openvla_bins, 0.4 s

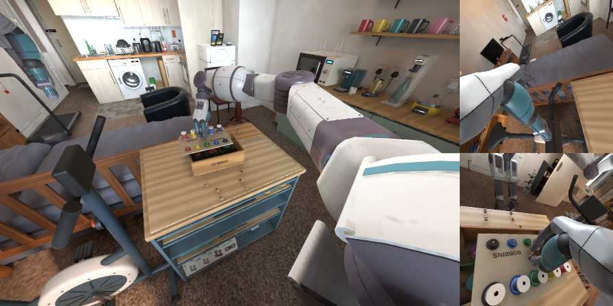R -136 -105 811, 0 76 65, -27 62 -73, 10, tips 22 43 152, 33 74 154, 9 73 154. L -490 -179 411, 0 76 65, 73 44 -52, 119, tips 22 14 152, 30 -130 154, 6 -130 154. Camera 619, 0 -76 -64

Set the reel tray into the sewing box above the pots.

157 138 121 136 120 138 0 128 128 128 128 128 128 128 128 128 128 128 128 128 128 128 255 128 128 128 128 128 128 128 128 128
